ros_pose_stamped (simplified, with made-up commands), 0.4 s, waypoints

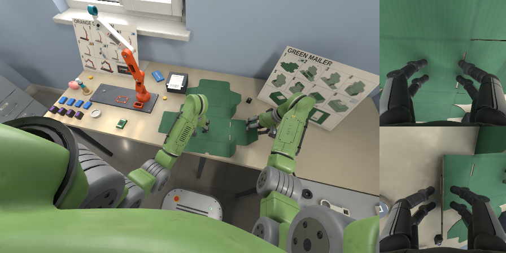R 525 -212 47, 4 33 -94, -11 94 33, 30, tips 18 -23 146, 18 23 147, -18 23 147, -18 -23 146. L 483 70 20, 17 -2 -98, -8 100 -3, 60, tips 18 38 147, 18 -38 147, -18 -38 147, -18 38 147. Base. Camera 94 16 717, 48 12 -87, 24 -97 0
right_pose: {position: {x: 0.5249, y: -0.2122, z: 0.0469}, orientation: {x: -0.049, y: 0.984, z: 0.167, w: 0.028}}
right_gripper: {position: 0.0296}
right_thumb: {thumb_x: 0.0185, thumb_y: -0.0229, thumb_z: 0.1464}
right_index: {index_x: 0.0184, index_y: 0.0227, index_z: 0.1468}
right_middle: {middle_x: -0.0184, middle_y: 0.0227, middle_z: 0.1468}
right_ring: {ring_x: -0.0184, ring_y: -0.0235, ring_z: 0.1464}
left_pose: {position: {x: 0.4833, y: 0.0702, z: 0.0200}, orientation: {x: -0.043, y: 0.995, z: -0.013, w: 0.087}}
left_gripper: {position: 0.0603}
left_thumb: {thumb_x: 0.0185, thumb_y: 0.0380, thumb_z: 0.1467}
left_index: {index_x: 0.0184, index_y: -0.0383, index_z: 0.1466}
left_middle: {middle_x: -0.0184, middle_y: -0.0378, middle_z: 0.1468}
left_ring: {ring_x: -0.0184, ring_y: 0.0378, ring_z: 0.1468}
base: {forward: 0.0000, left: 0.0000, turn_left: 0.000}

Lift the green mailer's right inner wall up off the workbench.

right_pose: {position: {x: 0.5255, y: -0.2121, z: 0.0459}, orientation: {x: -0.049, y: 0.984, z: 0.168, w: 0.028}}
right_gripper: {position: 0.0152}
right_thumb: {thumb_x: 0.0185, thumb_y: -0.0148, thumb_z: 0.1464}
right_index: {index_x: 0.0184, index_y: 0.0152, index_z: 0.1463}
right_middle: {middle_x: -0.0184, middle_y: 0.0152, middle_z: 0.1463}
right_ring: {ring_x: -0.0184, ring_y: -0.0156, ring_z: 0.1464}
left_pose: {position: {x: 0.4814, y: 0.0709, z: 0.0067}, orientation: {x: -0.043, y: 0.995, z: 0.002, w: 0.087}}
left_gripper: {position: 0.0750}
left_thumb: {thumb_x: 0.0185, thumb_y: 0.0380, thumb_z: 0.1471}
left_index: {index_x: 0.0184, index_y: -0.0523, index_z: 0.1489}
left_middle: {middle_x: -0.0184, middle_y: -0.0381, middle_z: 0.1469}
left_ring: {ring_x: -0.0184, ring_y: 0.0381, ring_z: 0.1469}
base: {forward: 0.0000, left: -0.0001, turn_left: 0.000}
